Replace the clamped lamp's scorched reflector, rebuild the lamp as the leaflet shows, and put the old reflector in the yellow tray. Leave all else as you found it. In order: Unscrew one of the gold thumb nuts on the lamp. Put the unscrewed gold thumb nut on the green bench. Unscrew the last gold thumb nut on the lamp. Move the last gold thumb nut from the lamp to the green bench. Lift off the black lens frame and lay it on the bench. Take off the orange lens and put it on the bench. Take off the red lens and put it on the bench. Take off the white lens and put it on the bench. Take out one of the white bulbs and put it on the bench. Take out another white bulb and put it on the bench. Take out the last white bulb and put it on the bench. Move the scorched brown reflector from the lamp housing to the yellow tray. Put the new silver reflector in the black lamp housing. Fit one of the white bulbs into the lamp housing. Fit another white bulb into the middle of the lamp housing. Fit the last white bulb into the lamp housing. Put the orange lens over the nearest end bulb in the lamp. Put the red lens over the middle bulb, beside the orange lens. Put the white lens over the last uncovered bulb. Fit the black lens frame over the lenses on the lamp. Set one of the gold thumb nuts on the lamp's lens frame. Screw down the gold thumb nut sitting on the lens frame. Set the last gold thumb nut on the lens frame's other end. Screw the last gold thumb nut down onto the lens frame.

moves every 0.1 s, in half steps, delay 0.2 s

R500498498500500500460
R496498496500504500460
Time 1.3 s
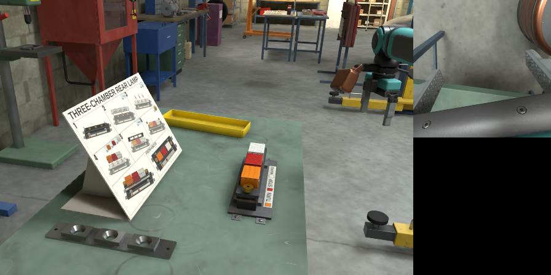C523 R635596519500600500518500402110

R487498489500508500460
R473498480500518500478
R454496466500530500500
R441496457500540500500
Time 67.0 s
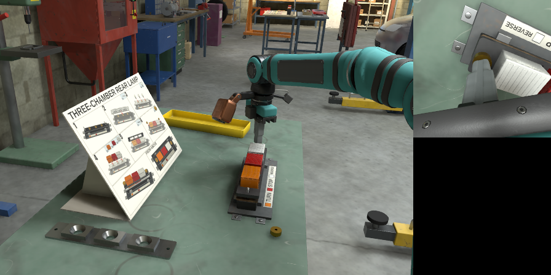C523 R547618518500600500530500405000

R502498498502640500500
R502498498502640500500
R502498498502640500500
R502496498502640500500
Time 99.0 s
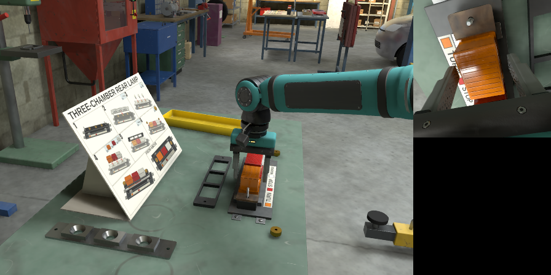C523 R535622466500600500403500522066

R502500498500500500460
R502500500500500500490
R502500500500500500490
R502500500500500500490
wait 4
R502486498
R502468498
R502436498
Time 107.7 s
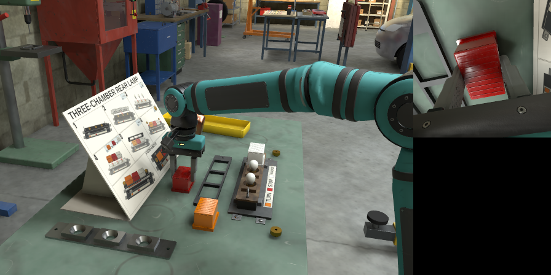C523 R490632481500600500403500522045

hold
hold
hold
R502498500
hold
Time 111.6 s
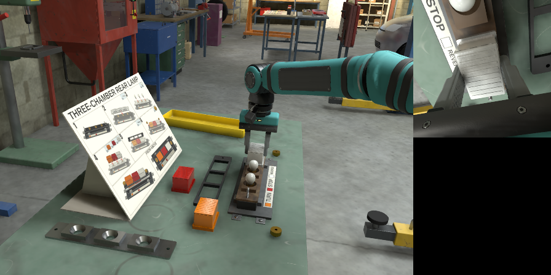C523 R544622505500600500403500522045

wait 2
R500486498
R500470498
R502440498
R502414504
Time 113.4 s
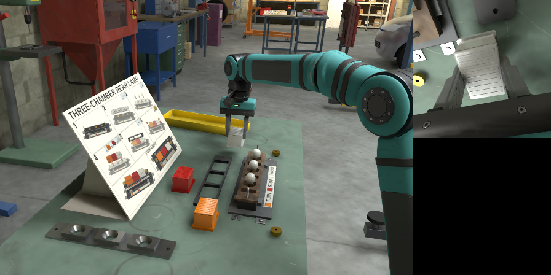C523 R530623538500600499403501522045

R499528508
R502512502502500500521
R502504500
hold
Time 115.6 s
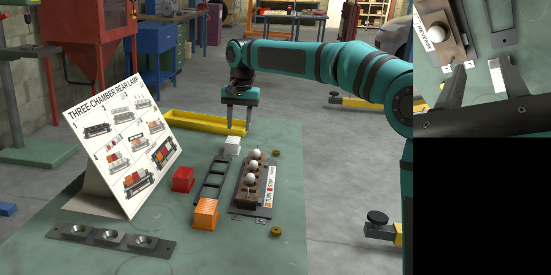C523 R531607519500600500403500522045

R515482357
R515496357
R515510359
R514536367
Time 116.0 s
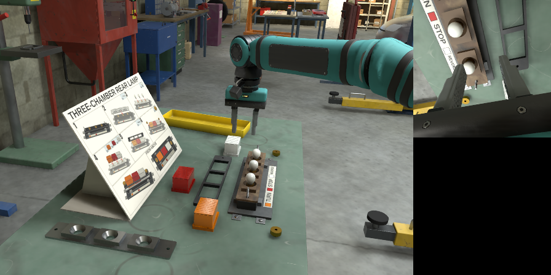C523 R532601494501600501403500522045

R513560381
R511584413
R507596442
R504588470
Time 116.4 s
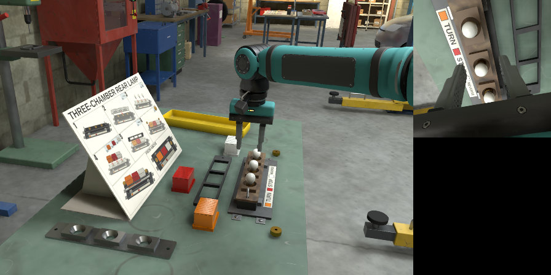C523 R534606473501600501403500522045

R503568486
R502540494
R502520496
R502506498500500502500
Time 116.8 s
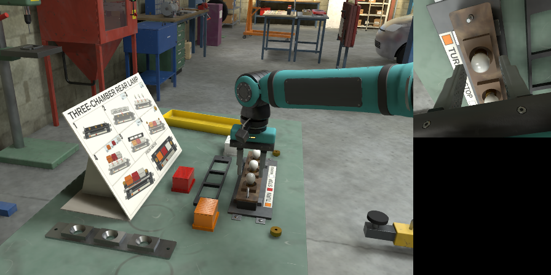C523 R535620466501600500403501522045

hold
hold
R502498498500500500493
hold
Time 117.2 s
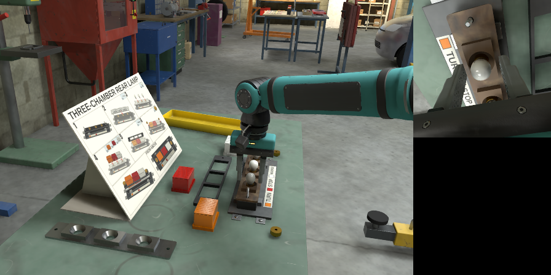C523 R535623466500600500403500522045

R502498498500500500493
R502498498500500500493
R502498498500500500493
R502498498500500500493
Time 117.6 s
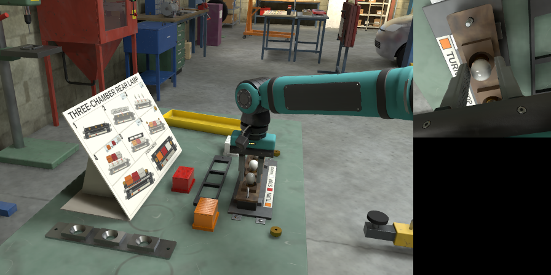C523 R535623466500600500403500522034

R502498500500500500493
R500498500
hold
R500498500500500502493
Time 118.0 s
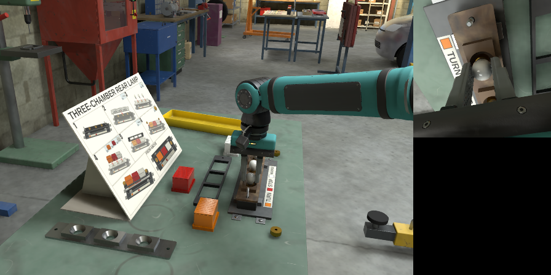C523 R535623466500600500403500522024

R500498500500500500504
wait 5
R500490500
R500482500
R500470500
R500460496
R497444484
R495432465
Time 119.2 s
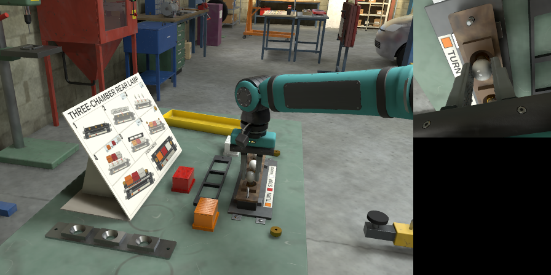C523 R535622466501600500403501522024

R487438431
R480456398
R476488374
R474516366500500502500
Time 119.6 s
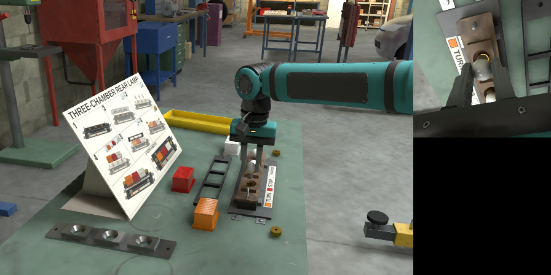C523 R534614463501600500403501522024

R476552376
R480578392
R486594423
R492594451
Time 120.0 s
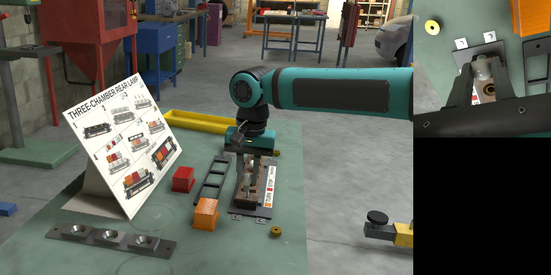C523 R529613442500600501403500522024

R498578476
R501554490
R502530496
R502514498500500500520
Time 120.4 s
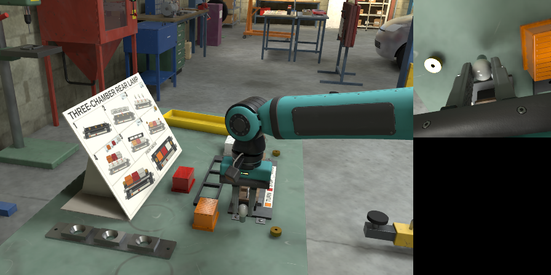C523 R527627432500600500403500522024

hold
hold
hold
hold
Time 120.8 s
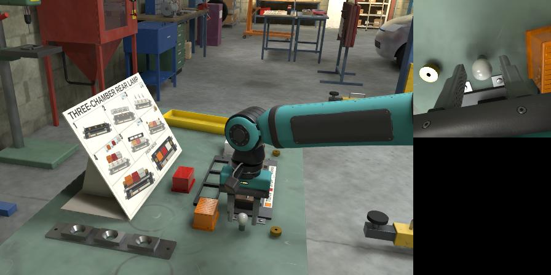C523 R527631432500600500403500522044

hold
R502484500
R502466500
R503436508
R506412521
R512402549
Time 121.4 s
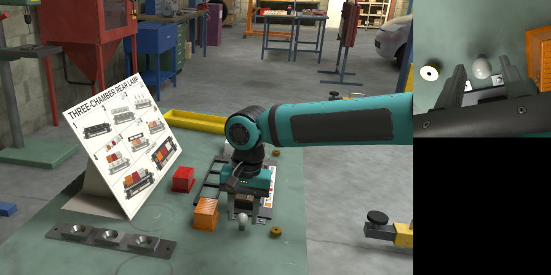C523 R527630432500600500403500522044

R520406578
R524418604
R529430619
R530440629
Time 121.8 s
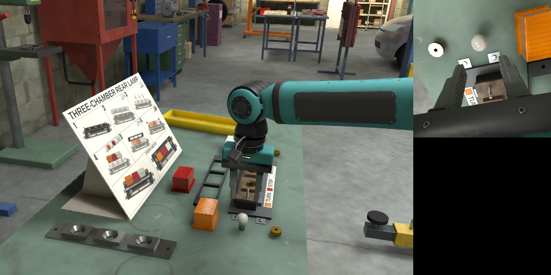C523 R528616438500600500403500522044

R532452633
R531466637
R533482637
R532510633
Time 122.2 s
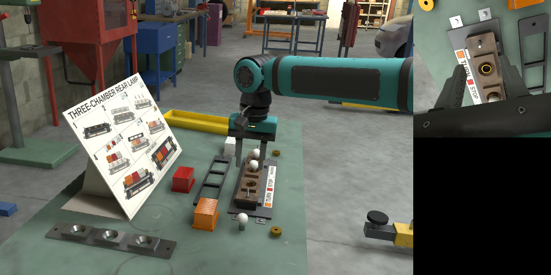C523 R533606457500600499403500522044

R531540621
R523572590
R516592555
R508588525
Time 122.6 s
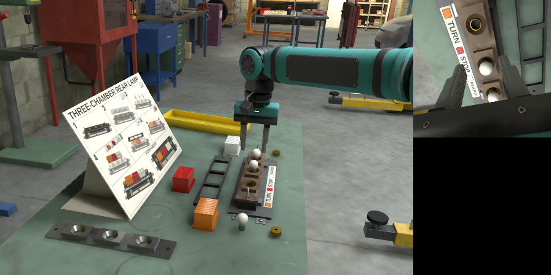C523 R537606478500600499403500522044

R505570508
R504542502
R502522500
hold
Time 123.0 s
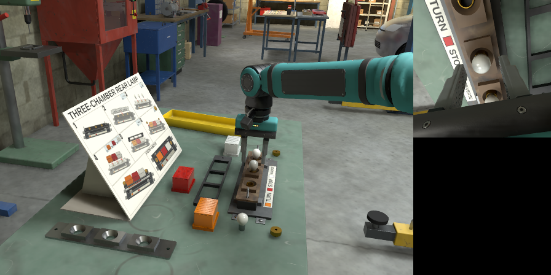C523 R539620485500600500403500522044

hold
hold
R502498498500500500493
hold
